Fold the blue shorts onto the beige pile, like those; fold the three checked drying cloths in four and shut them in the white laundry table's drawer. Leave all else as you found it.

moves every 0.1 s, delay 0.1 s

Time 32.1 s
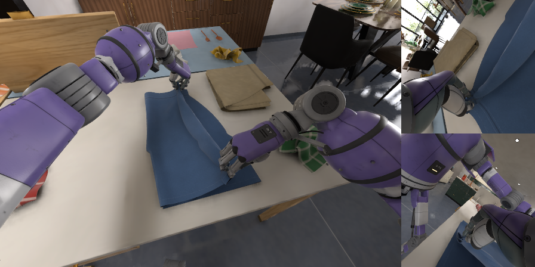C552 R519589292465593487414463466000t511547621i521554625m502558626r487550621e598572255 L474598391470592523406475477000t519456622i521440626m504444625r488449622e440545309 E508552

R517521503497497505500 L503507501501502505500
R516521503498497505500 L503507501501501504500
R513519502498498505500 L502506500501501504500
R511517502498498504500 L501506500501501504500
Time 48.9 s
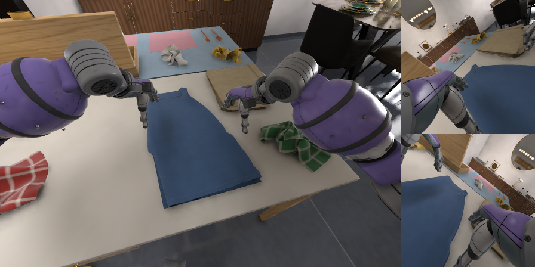C552 R525590340498600499460500591096t515487623i521606624m504606625r488606622e590565271 L459584341502600500495500400096t514510623i521396624m504396625r488395622e392552280 E508552

R478507506499501502500 L504513493500491499500
R479508506500501502500 L504515492500492498500
R480510505500501502500 L504517492500492498500t500499500m500501500r500501500
R481511505 L503519492500491499500t499500500m500499500r500500499
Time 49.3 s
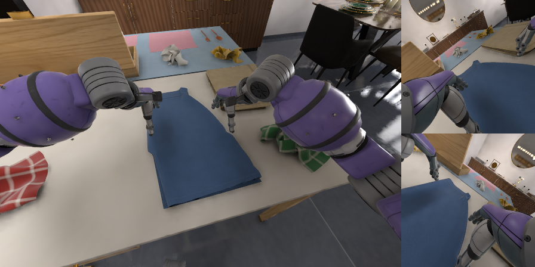C552 R516592343495600498461500592096t515487623i521606624m504606625r488606622e582567275 L461590338504600500507500400096t515512623i521395624m504394625r488393622e393555280 E508552

R482513504 L502521493500492500500t500501500i500499500
R485516504 L502522493500493500500t500501500m500499500r500499500
R488519503 L502520494500493500500
R492519502 L501519496
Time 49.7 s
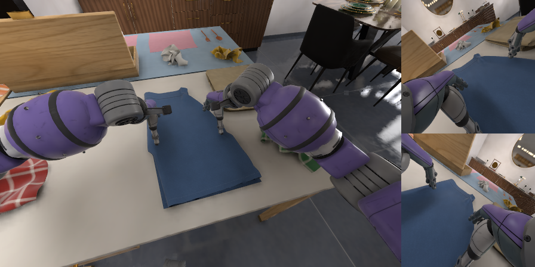C552 R509598344494600497462500592096t515487623i521606624m504606625r488606622e577570277 L462598335505600501519500402096t515513623i521395624m504394625r488393621e395560279 E508552

R496517500 L501516499500498500500
R499513500e501503497 L500514500
R500509500 L500509500
R500505500 L500505500
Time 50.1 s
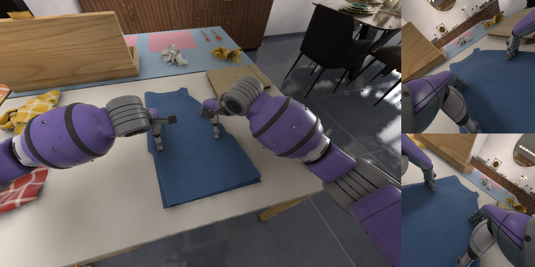C552 R506605345494600498462500592096t515487623i521606624m504606625r488606622e575573276 L462605334505600501523500403096t515512623i521395625m504394625r488393622e397564277 E508552

R500503500
L500502500
hold
Rt500503501i500498501m500498500r500498500 Lt500498501i500501500m500502500r500503500
Rt500508502i500496501r500494500 Lt500494502i499504501r500507500
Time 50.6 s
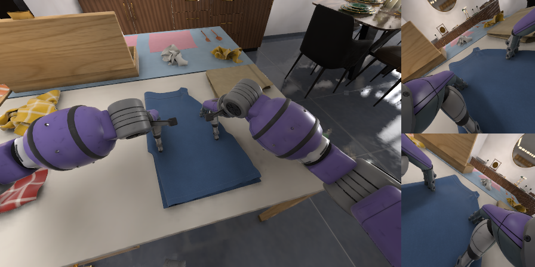C552 R506606345494600499462499592096t515487623i521606624m504606625r488606622e575573276 L462606334505600502523501403096t515512623i521395625m504394625r488393622e397564277 E508552

Rt500516504i499492503m500495501 Lt500488503i499507502m500504501r500507500
Rt500524504i499487503m500490501r500495500 Lt500482504i500508502m500508501r500506500
Rt500516503i500491502m500492501r500495500 Lt500486503i500506501m500507501r500505500
Rt500509501i500496501 Lt500490502
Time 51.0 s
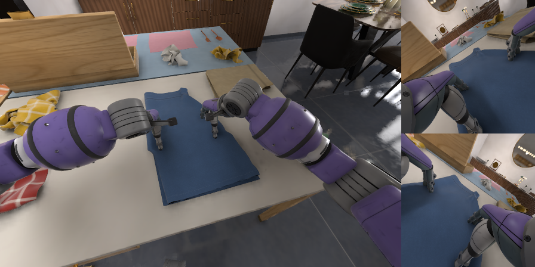C551 R506605345494600498462499592083t515501626i521596627m504601626r488600622e575573276 L462605334505600502523501403085t515501626i521404627m504398625r488400621e397564277 E508552

Rt501501500m500498500r500497500
Rt501502500m500498500r500498500 Lt500492501i500501500m500503500
Rt501509501i500496500m500496500 Lt501481501i500507500m500506500
Rt501514501i500494500m500494500 Lt501472500i500512500m500509500r500501500
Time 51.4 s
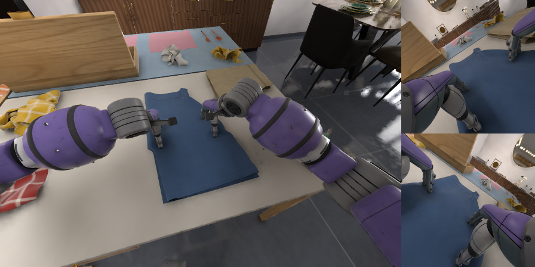C551 R506605345494600498462499592080t515502626i521594627m504599625r488596622e575573276 L462605334505600502523501403076t515496627i521409628m504401626r488403621e397564277 E508552

Rt501527499i500487500m500491500r500499500 Lt501470498i500513499m500509500r500501500
Rt502531497i500485500m500490500r500498500 Lt501476497i500511498m500507500r500502500
Rt502529495i500486499m500490500r500497500 Lt501483496i500509497m500505500r500503500
Rt502524492i500483497m500486499r500494500 Lt502485493i500522494m500519498r500505500
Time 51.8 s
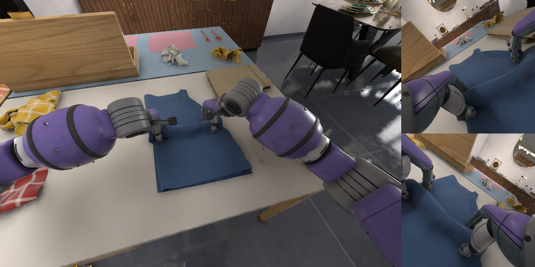C551 R506605345494600498462500592045t516526626i521581627m504590625r488594622e575573276 L462605334505600502523501403037t516468626i521422628m504410626r488405621e397564278 E508552

Rt501522490i500475493m500474497r500490500 Lt500498497i500514496m500513499
Rt500506496i500484496m500480498r500486500 Lt499521501i500494499m500501500r500502500
Rt499495502i500494499m500488500r500483500 Lt498535502i500476501m500487501
Rt499491503i500499500r500482500 Lt499535501i500474501m500486501r500499500
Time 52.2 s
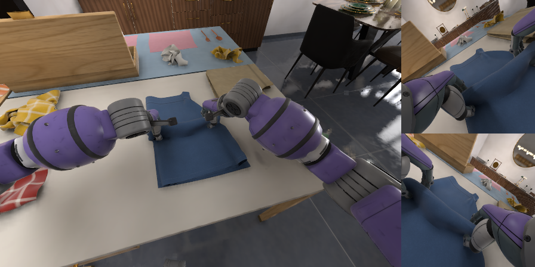C552 R506606345494600498461499592009t517543619i521564624m504568624r488582622e575573276 L462606334505600502523501403031t516471624i521429625m504420625r488409621e397564277 E508552

Rt499491503i500500501r500484500 Lt499529499i500478499m500487500
Rt499494502r500489500 Lt500520498i500486498m500491500
Rt499495502i500501501 Lt500513498m500493500
Rt499496501 Lt500500499i500502500m499500500r500503500
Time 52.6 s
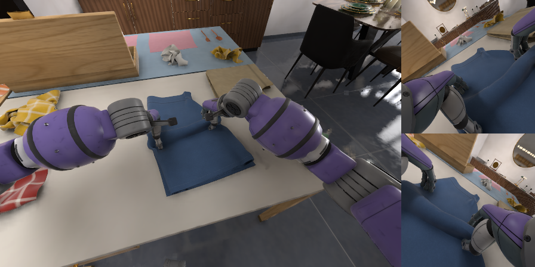C552 R506606345494600498461499592017t516533623i521564625m504567624r488565622e575573276 L462606334505600502523501403085t515505624i521402624m504408625r488408621e397564277 E508552

Rt499491501i500507501m500505501r499504500 Lt500492501i500508501m500503500
Rt499481502i500517501m500515502r500512500 Lt500490501i500509501
Rt499475501i500523500m500518501r500524499 Li500503501m500501501
Rt500477500i500521499m500520500r500522499 Lt500486501i500508500m500505500r499505500
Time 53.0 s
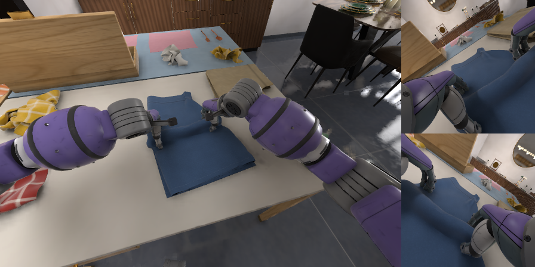C552 R506605345494600498461499592036t515522624i521573626m504574625r487571622e575573276 L462606334505600502523501403076t515500624i521409625m504409625r488410621e397564277 E508552

Rt500481499i500516499m500517500r500514499 Lt501475500i500514500m500509500
Rt500486498i500510499m500513499 Lt501474499i500516500m500510500r500505500
Rt500490499m500509500 Lt501483499m500508500r500506500
Li500508500m500509500r500511500
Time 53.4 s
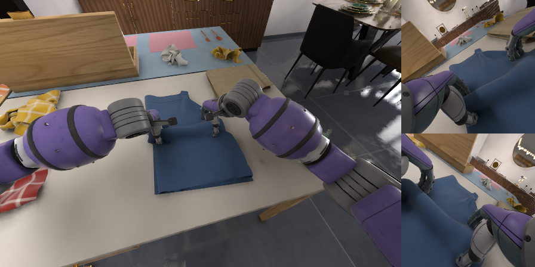C552 R506606345494600498462499592077t515501624i521593625m504592624r488589621e575573276 L462605334505600502523500403044t516478624i521422625m505417625r487415621e397564277 E508552

Rt500501501i500498501m500501501r500497500 Lt500500499i500504499m500506500r500508500
Rt501518501i500489501m500495500r500496500 Lt499507500i500497500m499500500r500501500
Rt502533499i499480501m500490500 Lt499515501i500490500m499493501r500492500
Rt503543494i499475499m500487500 Lt499516501i500488501m500491501r500490500
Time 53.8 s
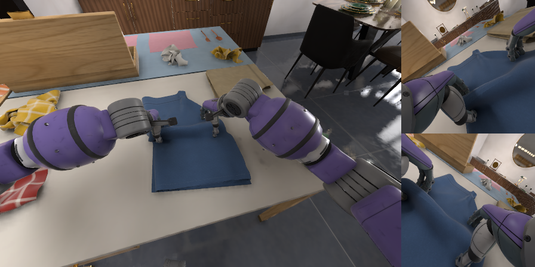C552 R506606345494600498462499592070t515505624i521588625m504592624r488587621e575573276 L462606334505600502523501403040t516478623i521424625m504422625r487422621e397564277 E508552

Rt502535492i500479497m500486499r500495500 Lt499515501i500489500m500492501r500490500
Rt501519495i500484497m500485499r500490500 Lt500511500i501492500m500493501r500495500
R501502500t499501500i500492498m500488499r500485500 Lt500509499m500495500r500499500
Rt499493503i500497500m500493500r500486500 Lm500495500
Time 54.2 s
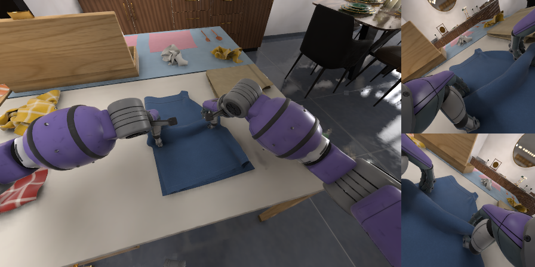C552 R506606345494600498462499592014t517541619i521566623m504575624r488579621e575573276 L462605334505600502523501403066t515494625i521412625m504414625r487412621e397564277 E508552

Rt499491503i500501501m500498501r500492500 Lt500499500m500499500r500505500
Rt499485504i500509502m500505502r500503500 Lt501485500i499507500m500504500r500505500
Rt499477504i500517502m500511502r500513500 Lt502470497i499516499m500509499
Rt499477502i500518501m500513501r500513500 Lt503459492i499523498m500512498
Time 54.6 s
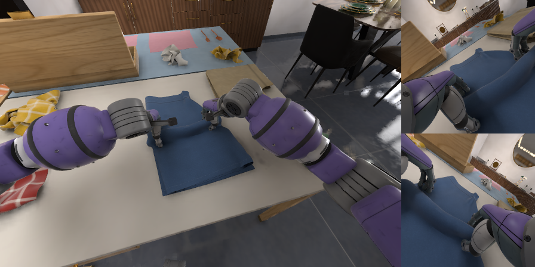C552 R506606345494600498462499592026t516530623i521568625m504572624r488572622e575573276 L462605334505600502523501403061t515490624i521414626m504414625r487416621e397564277 E508552

Rt499480500i500515500m500512500r500510500 Lt502469493i500519498m500513499r500506500
Rt499485499i501511499m499509500 Lt501487497m500512499r500511500
Rt499489499m499507500 Lt499503502m500510500r500514500
Ri501505500m499505501 Lt498507503i500502500m500507500r500512500
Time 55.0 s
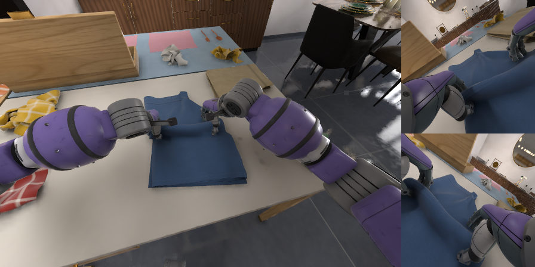C552 R506606345494600498462499592063t515508624i521586625m504584624r487584622e575573276 L462606334505600502523501403014t517460619i521433624m504428624r488424621e397564277 E508552

Rt500504501i500498501m500500501r500496500 Lt498508503i500500501m500503501r500506500
Rt501520499i499489500m500495500r500495500 Lt499513503i500493501m500496501r500497500
Rt502534496i499480499m500491499 Lt499519502i500487501m500489501r500488500
Rt503540491i499477497m501488499 Lt499520502i500485501m500487501r500488500
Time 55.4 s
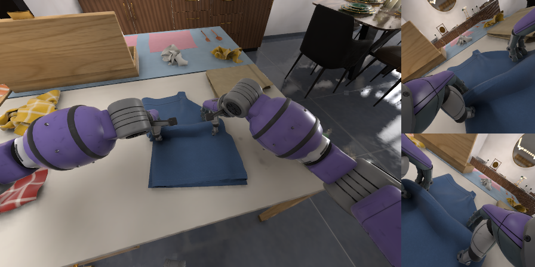C552 R506605345494600498462499592054t515514624i521582625m504584625r487581622e575573276 L462606334505600502523501403025t516471623i521432625m504430624r487430622e397564277 E508552

Rt502528493i500482497m500488499r500495500 Lt499518501i500487501m500488501r500488500
Rt501510497i500490498m500489499r500490500 Lt500513500i500490500m499491500r500492500
Rt499495503i500497500m500493500r500488500 Lt500510500i501493500m499493501r500497500
Rt499491504i500499501m500496501r500490500 Lr500501500
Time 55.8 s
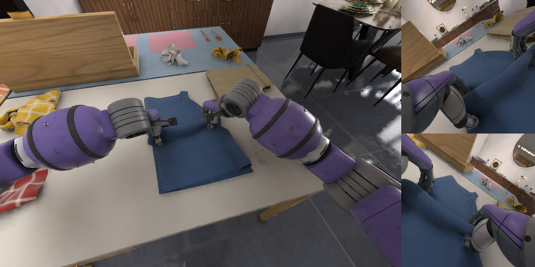C552 R506606345494600498462499592010t517543619i521565623m504570623r487573622e575573276 L462605334505600502523500403057t515490624i521417625m504417625r488416622e397564277 E508552

Rt499492503i500501501m500499501r500495500 Lt500497500i500499500m500499501r500506500
Rt499487503i500506501m500504501r500503500 Lt501483499i500507500m500503500
Rt499481503i500512501m500509501r500511500 Lt502469496i499515499m500507499
Rt499481502i500513501m500510501r500511500 Lt503460490i499522497m500511498
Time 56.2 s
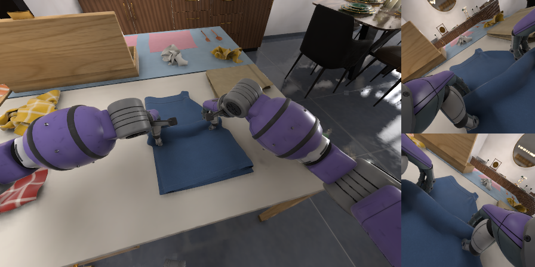C552 R506606345494600498462499592022t516532623i521567624m504570624r487569622e575573276 L462605334505600502523501403051t515484624i521418625m504418625r488420622e397564277 E508552

Rt499483501i500512501m500510501r500509500 Lt502470491i500519496m500511498r500505500
Rt499487500i501508500m500507501 Lt501488497i500510498m500509499r500508500
Rt499490500i501506500m500506501 Lt499504503i500504500m500506501r500509500
Rt499493500 Lt499508504i500502501r500508500
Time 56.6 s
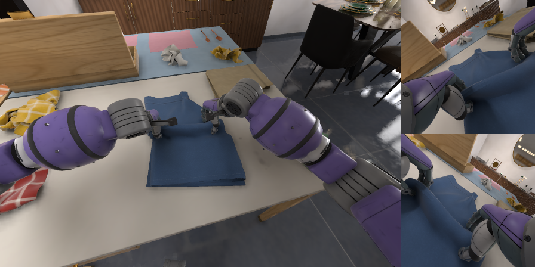C552 R506605345494600498462499592052t515513624i521581625m504579625r487580622e575573276 L462606334505600502523501403011t517458619i521434624m504430623r488427622e397564277 E508552

Rt500502500i500500501m500502500r500496500 Lt499508503i500500501m500501501r500505500
Rt501514499i499493500m500498500r500495500 Lt499512503i500496501m500497501r500499500
Rt502527496i499486498m500494499 Lt499517503i500491501m500493501r500494500
Rt503537490i499479496m500490498 Lt499517502i500490501m500493501r500493500
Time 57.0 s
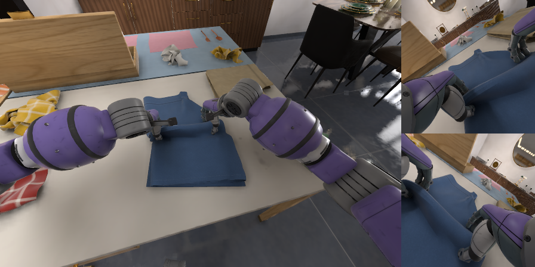C552 R506605345494600498462499592047t515518624i521579626m504579624r487576622e575573276 L462606334505600502523501403021t516468623i521433625m504430624r488430622e397564277 E508552

Rt502528492m500490499r500497500 Lt499515501i501490500m500493501r500493500
Rt500511497i500492499r500494500 Lt499512500i501493500m500494501
Rt499496503i500498500m500496501r500492500 Lt499509500i501494500m500495501r500497500
Rt499493504i500499501r500493500 Lt500507500
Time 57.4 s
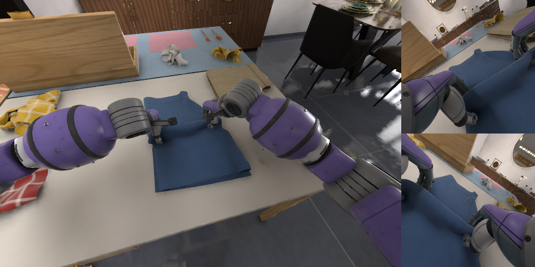C552 R506606345494600498462499592009t517543619i520565623m504569623r487572622e575573276 L462605334505600502523500403045t515484624i521423625m504424625r488422622e397564277 E508552

Rt499493503i500500501r500496500 Lt500498500i500499500m500499500r500504500
Rt499489503i500504501m500502501r500502500 Lt501487499i499506500m500502500r500506500
Rt499485503i501508501m500505501r500506500 Lt502474495i499513498m500506499
Rt499484502i501509501m500506501r500507500 Lt503464490i499520496m500509498
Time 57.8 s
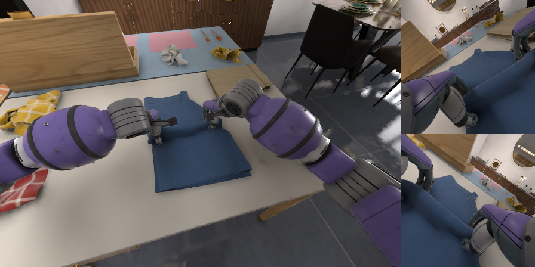C552 R506606345494600498462499592019t516534622i520566624m504569624r487568622e575573276 L462605334505600502523500403041t515480624i521424625m504425625r488425622e397564277 E508552

Rt499486501i501508501m500506501r500507500 Lt502473491m500509498r500504500
Rt499488501i500506501m500505501r500503500 Lt501490498i500508499r500506500
Rt499491501i500505501 Lt499503502i500503500m500504500r500507500
Rt499493501m500503501 Lt499506503i500501501m500502501r500507500
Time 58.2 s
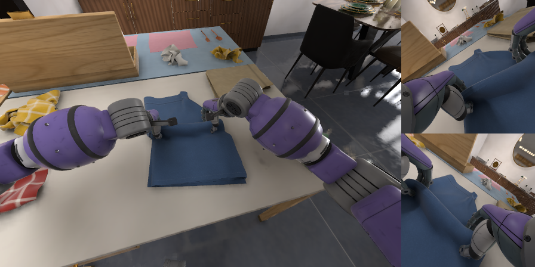C552 R506605345494600498462499592040t515519624i521574625m504574625r487575622e575573276 L462606334505600502523501403009t517458619i521435623m504433623r488430622e397564277 E508552

Rt500503500i500499500m500501501r500495500 Lt499506502m500500501r500504500
Rt501514498i500493499m500497500r500494500 Lt499509503i500497501m500497502r500499500
Rt502523495i500488497m500495499 Lt499513503i500494501m500495502r500496500
Rt502527492i499485496m500493498 Lt499513502i500493501m500494501r500495500
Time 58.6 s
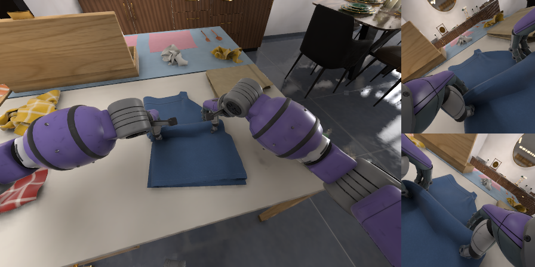C552 R506605345494600498462500592034t515524624i521572625m504573625r487570622e575573276 L462606334505600502523501403017t516466622i521435624m504434624r488432622e397564277 E508552

Rt501516496i499490498m500494499r500497500 Lt499512502i501493501m500494501r500495500
Rt500503500i500497500m500497500r500496500 Lt499509501i501495501m500495501
Rt499495503i500500501m500499501r500496500 Lt500507501i501496501m500496501r500497499
Rt499495503m500499501r500496500 Lt500506500m500496501
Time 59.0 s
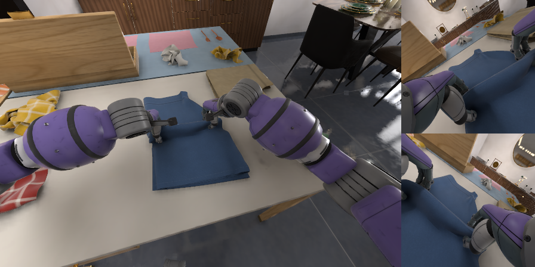C552 R506606345494600498462499592011t516539621i521563624m504568624r487567622e575573276 L462605334505600502523500403034t515478624i521429625m504429625r488427622e397564277 E508552

Rt499495502 Lt500497500i500501500m500499501r500505500
Rt499493502i500503501m500500501r500500499 Lt501489498i499505499m500502500r500507500
Rt499490502i500505502m500502501r500504499 Lt502479496i499510498m500505499
Rt499490501i500506501r500505500 Lt502474492i499514496m500506498r500504500
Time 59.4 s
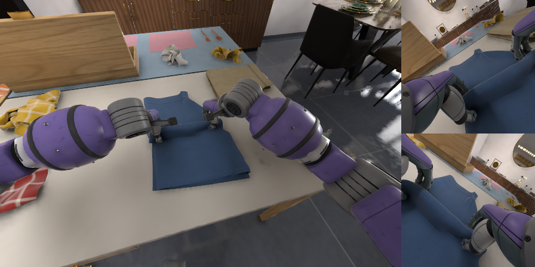C552 R506606345494600498462499592018t516533623i521564624m504567625r487565622e575573276 L462605334505600502523500403029t515474624i521430625m504430625r488431621e397564277 E508552

Rt500491501r500504500 Lt501483495i500510498m500505499r500503500
Rt500492501i501504500m500502501 Lt500495499i500505499r500504500
Ri501504501 Lt500502502i500502500m500501501
Rt499495501m499502501 Lt499504502i500501500r500504500
